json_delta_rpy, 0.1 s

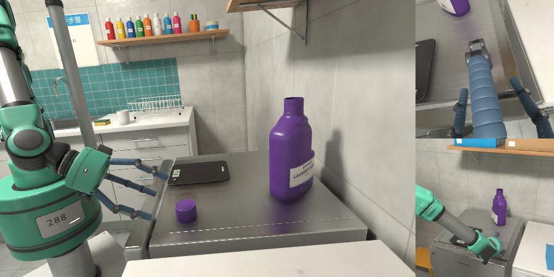R 597 152 85, 53 66 -54, 85 -36 39, 101. Camera 1061 -97 381, -68 67 -30, 72 69 -9

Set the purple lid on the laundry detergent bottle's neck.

{"arm": {"position": {"x": 1.4, "y": 2.9, "z": -2.0}, "rotation": {"roll": 0.3, "pitch": -0.7, "yaw": 0.6}}}
